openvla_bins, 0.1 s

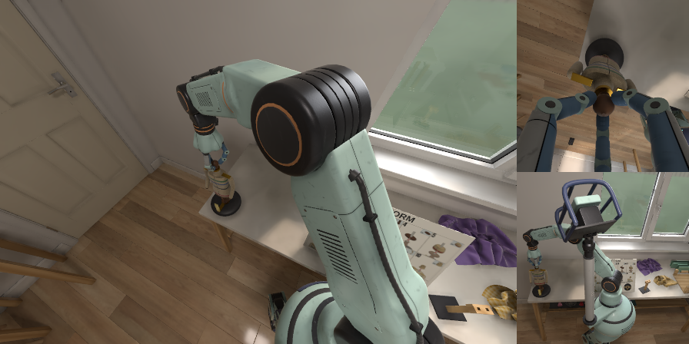R -160 -34 643, -2 62 78, 81 46 -35, 23, tips 0 -18 146, 16 11 146, -18 10 146. Base. Camera 790, 0 -61 -79

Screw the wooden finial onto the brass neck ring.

128 128 128 128 126 125 16 128 125 130 132 131 130 123 130 130 128 128 128
